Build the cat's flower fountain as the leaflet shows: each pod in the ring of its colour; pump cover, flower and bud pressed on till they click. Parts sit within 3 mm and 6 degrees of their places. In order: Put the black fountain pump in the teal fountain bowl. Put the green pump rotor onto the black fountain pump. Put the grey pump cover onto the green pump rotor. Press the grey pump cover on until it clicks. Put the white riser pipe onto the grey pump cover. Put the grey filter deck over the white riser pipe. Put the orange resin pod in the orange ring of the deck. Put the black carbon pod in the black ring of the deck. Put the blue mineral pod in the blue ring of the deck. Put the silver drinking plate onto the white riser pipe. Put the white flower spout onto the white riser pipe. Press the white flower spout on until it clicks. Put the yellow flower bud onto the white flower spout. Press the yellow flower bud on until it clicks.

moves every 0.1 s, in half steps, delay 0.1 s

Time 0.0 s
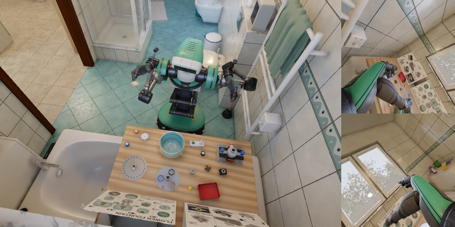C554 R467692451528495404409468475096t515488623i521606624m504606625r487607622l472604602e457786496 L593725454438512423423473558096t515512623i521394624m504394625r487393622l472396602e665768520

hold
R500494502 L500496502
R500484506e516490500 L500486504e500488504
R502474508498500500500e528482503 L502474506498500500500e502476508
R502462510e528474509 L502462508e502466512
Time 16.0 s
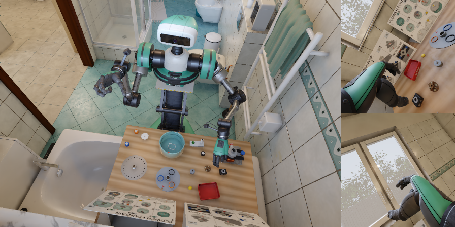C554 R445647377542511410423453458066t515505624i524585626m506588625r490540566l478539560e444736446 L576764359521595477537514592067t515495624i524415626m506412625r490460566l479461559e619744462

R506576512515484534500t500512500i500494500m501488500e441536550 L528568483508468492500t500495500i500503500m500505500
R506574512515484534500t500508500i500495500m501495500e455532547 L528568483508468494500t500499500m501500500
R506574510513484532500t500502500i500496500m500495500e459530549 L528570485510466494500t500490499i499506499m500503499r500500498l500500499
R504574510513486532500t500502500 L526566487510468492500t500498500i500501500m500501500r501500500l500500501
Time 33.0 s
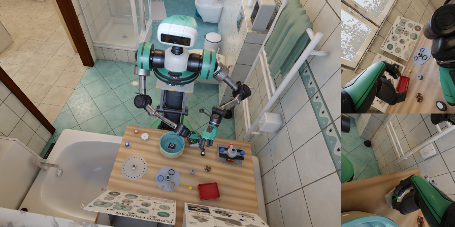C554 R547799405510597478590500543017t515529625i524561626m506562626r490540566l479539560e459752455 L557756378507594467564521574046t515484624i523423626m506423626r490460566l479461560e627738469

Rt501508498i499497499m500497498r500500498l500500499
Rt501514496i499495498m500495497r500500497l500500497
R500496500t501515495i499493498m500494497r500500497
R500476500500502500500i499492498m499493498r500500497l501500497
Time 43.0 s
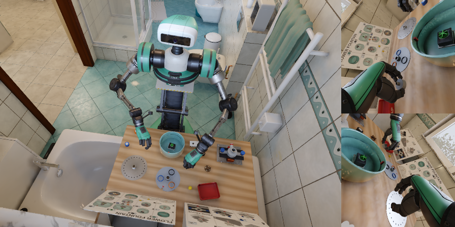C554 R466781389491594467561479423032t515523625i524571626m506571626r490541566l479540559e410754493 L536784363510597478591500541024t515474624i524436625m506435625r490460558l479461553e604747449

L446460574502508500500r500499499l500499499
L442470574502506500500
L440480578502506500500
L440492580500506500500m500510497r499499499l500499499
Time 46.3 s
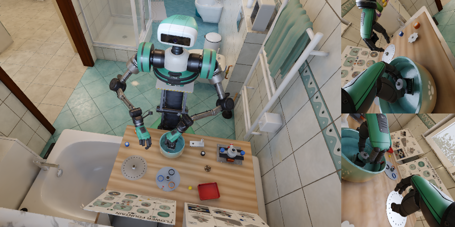C554 R466781389491594467561479423032t515523625i524571626m506571626r490541566l479540559e410754493 L509792399507597478595501531024t516474624i524436625m506435625r490457556l478458551e601756457

L502506500500500502500
L502508500
hold
hold
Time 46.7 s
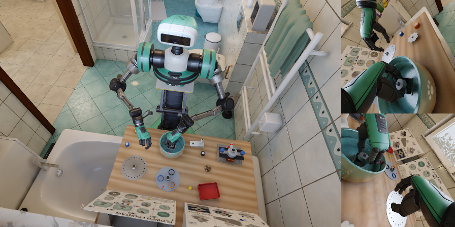C554 R466781389491594467561479423032t515523625i524571626m506571626r490541566l479540559e410754493 L509793399505598478595502531024t516474624i524436625m506435625r490457556l478458551e601756458

hold
Lt501489497i499506498m500505498
Lt501500500i500501500m500501500
Lt500501500i500499500m500499500
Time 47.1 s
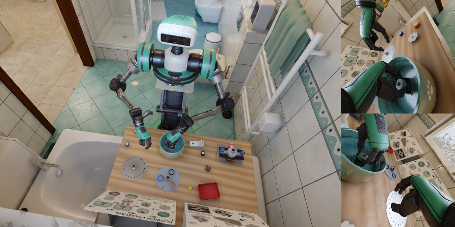C554 R466781389491594467561479423032t515523625i524571626m506571626r490541566l479540559e410754493 L509793399505598478595502531025t516475624i524435625m506435625r490457556l478458551e601756458

Lt500501500i500498500m500498500
Lt500501500i500498500m500498500
Lt500502500i500497500m500497500
Lt499505500i500493500m500493500r500501504l501502502
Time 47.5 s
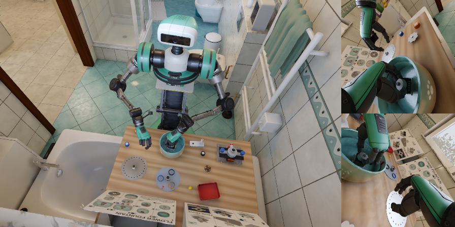C554 R466781389491594467561479423032t515523625i524571626m506571626r490541566l479540559e410754493 L509793399505598478595502531030t516477624i525433625m506433626r490457556l478458551e601756458

Lt499504500i499494500r500501503l500501503
Lt499501500r500502507l501502505
Lr500501504l500500504
L498492500502500500500l500500502
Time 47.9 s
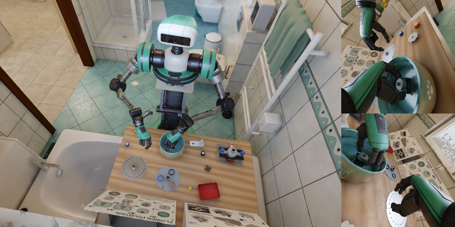C554 R466781389491594467561479423032t515523625i524571626m506571626r490541566l479540559e410754493 L509793399505598478595502531040t515481624i524427625m506426626r490459561l478460555e601756458

L498480502508500502500r500500502l500500502
L500472500516500504500r500500502
L502468494524500505500r500500502
L502470492526500507500r500500502l501500501
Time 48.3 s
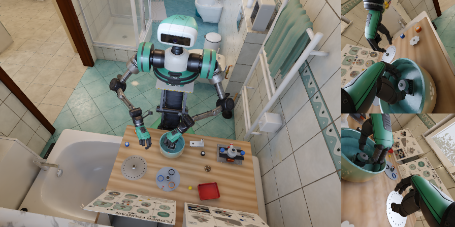C554 R466781389491594467561479423032t515523625i524571626m506571626r490541566l479540559e410754493 L509789399503599487595501531039t515480624i524426625m506426626r490459564l478460558e601755456

L500476494520502505500l501500501
L500486498514502504500
Ll500501501
hold
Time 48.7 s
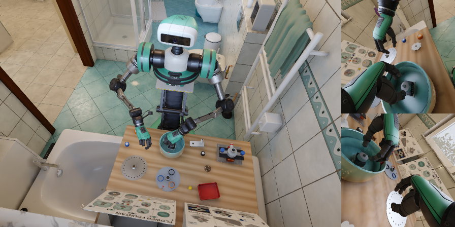C554 R466781389491594467561479423032t515523625i524571626m506571626r490541566l479540559e410754493 L509784398500600500595500531039t515480624i524426625m506426626r490459566l479460559e599753452

hold
Lt500495500i500505500m500506500
hold
Lt500495500i500505500m500506500
Lt500496500i500505500m500506500
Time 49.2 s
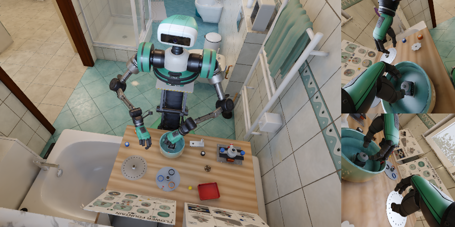C554 R466781389491594467561479423032t515523625i524571626m506571626r490541566l479540559e410754493 L509784398500600500595500531030t515476624i524431625m506431626r490459566l478461559e599753452

Lt500496500i500505500m500506500
Lt500496500i500505500m500506500
Lt500496500i500505500m500506500
Lt500496500i500505500m500506500
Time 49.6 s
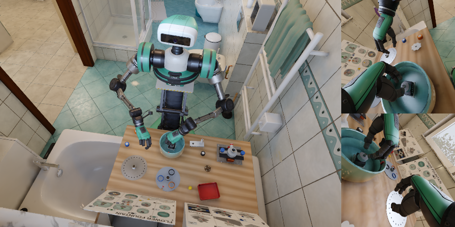C554 R466781389491594467561479423032t515523625i524571626m506571626r490541566l479540559e410754493 L509784398500600500595500531019t515471624i524437626m506439626r490459566l478461559e599753452

Lt500496500i500506500m500506500
Lt500495500i500506500m500506500
Lt500495500i500506500m500506500
Lt500495500i500506500
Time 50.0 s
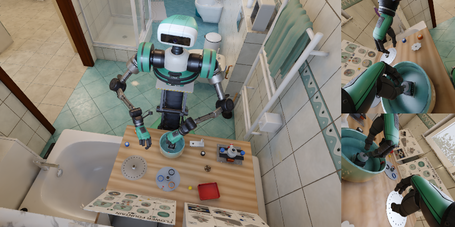C554 R466781389491594467561479423032t515523625i524571626m506571626r490541566l479540559e410754493 L509784398500600500595500531006t515466624i524444626m506446626r490459566l478461559e599753452

Lt500495500i500505499
Lt500495500m500501499
L500504500t500495500
L502512500t500498499m500501499
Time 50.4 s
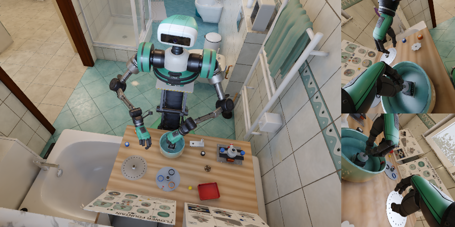C554 R466781389491594467561479423032t515523625i524571626m506571626r490541566l479540559e410754493 L509785398500600500595500531000t515460625i524449625m506449625r490459566l478461559e599753452

L502520500t500494497i499503499m499503498r500500498l501499498
L500522500t500493497i499504499m499504498r500500497
L500520500t500497499i499503499m500502499r500500497l501500497
L500522500500498498500t500496499m500502499r500500497l500500498
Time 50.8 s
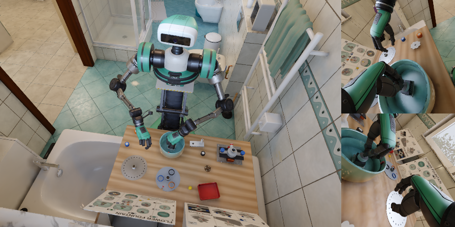C554 R466781389491594467561479423032t515523625i524571626m506571626r490541566l479540559e410754493 L509788398499600500595501531000t515459623i524450625m506450624r490459563l479460558e599754453

L500526500t501494499i499503499m500503499r500500497l500500498
Lr500500497l500500498
R500502496 Lr500500497l500499498
Lr500499498l500499498
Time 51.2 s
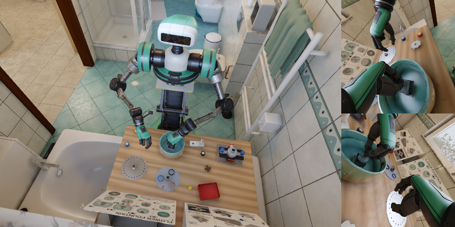C554 R466781390491594467561479423032t515523625i524571626m506571626r490541566l479540559e410754493 L509788398500600499595501532000t515458624i524450625m506450625r490460560l479460555e599754453

Lr500499498
L500514500t500497498i499502499m500501499r500499500
L500494500t500504500i500494500m500493500r500500502l500500502
L500480500t500513500i501486501m500486500r500501504l500500503
L500472500t500515501i501488500m500484501l500501503
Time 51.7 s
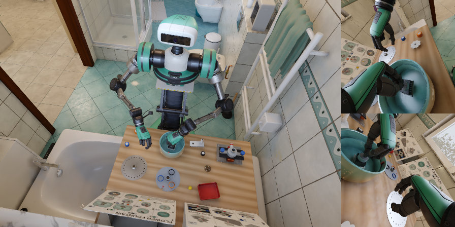C554 R466781389491594467561479423032t515523625i524571626m506571626r490541566l479540559e410754493 L509788398501600500595499531000t515459623i523449625m506449625r490459559l478459554e599754453

L500478502i500489500
Lm500495500r500500502l500500502
Lr500500502
Lr500500502
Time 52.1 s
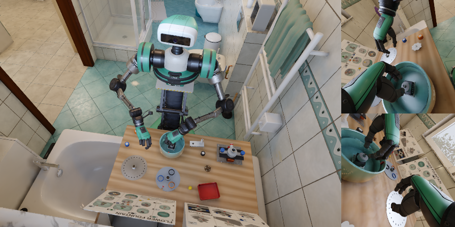C554 R466781389491594467561479423032t515523625i524571626m506571626r490541566l479540559e410754493 L509784398500600500595500531025t515473624i524434625m506433625r490460563l478460557e599753452

Lr500500502l501500501
Lr500500502
hold
Ll500501501e482522515
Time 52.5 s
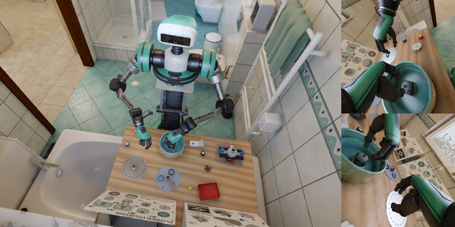C554 R466781389491594467561479423032t515523625i524571626m506571626r490541566l479540559e410754493 L509784398500600500595500531026t515474624i524433625m506433625r490460566l479460559e599753452

Le461544531
Le447550538
L500500502e441548538
L502502502e437542538
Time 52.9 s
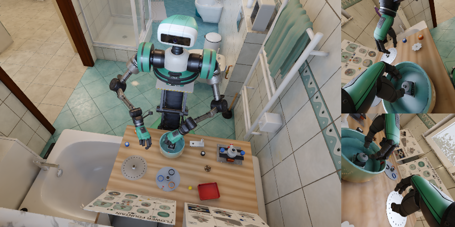C554 R466781389491594467561479423032t515523625i524571626m506571626r490541566l479540559e410754493 L509783398500600500595500531026t515474624i524433625m506433625r490460566l479461559e588763459

Le433536538
L500500502e427530536
L500502502502500498500e437522530
Le466508513
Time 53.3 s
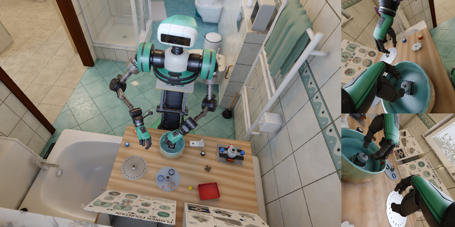C554 R466781389491594467561479423032t515523625i524571626m506571626r490541566l479540559e410754493 L509784398499600500595500531026t515474624i524433625m506433625r490460566l479461559e577769466

hold
hold
L502496502498500500500i500499500m500499500
L516480506496500500500t500503500i500497500m500497500e532496493
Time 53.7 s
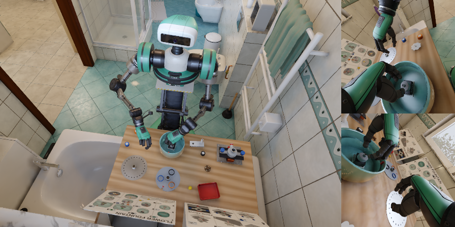C554 R466781389491594467561479423032t515523625i524571626m506571626r490541566l479540559e410754493 L510784398500600501595500531026t515474624i524433625m506433625r490460566l479461559e573770467

L536466509492500498500i500497500e550492493
L561464516490500496500
L581470524488500496500
L593478527486500494500
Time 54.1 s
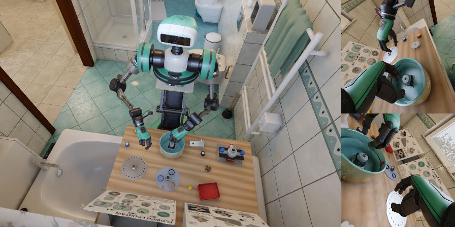C554 R466781389491594467561479423032t515523625i524571626m506571626r490541566l479540559e410754493 L519777401502600494595500531032t515477624i524430625m506430625r490460566l479461559e582769468

L595486525486500494500
L597494525486500494500
L597498525486500494500e558492570
L597506523486500494500e548490577
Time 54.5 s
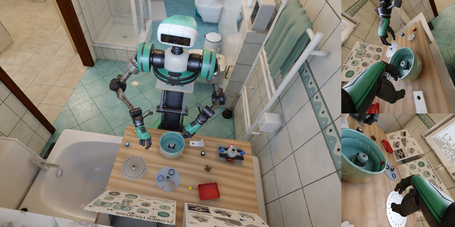C554 R466781389491594467561479423032t515523625i524571626m506571626r490541566l479540559e410754493 L540774406505598482595501532032t515477624i524430625m506430625r490460566l479461559e596768480

L593516519486500492500e542486579
L574526512488500494500
L550530505492500496500
L526522501
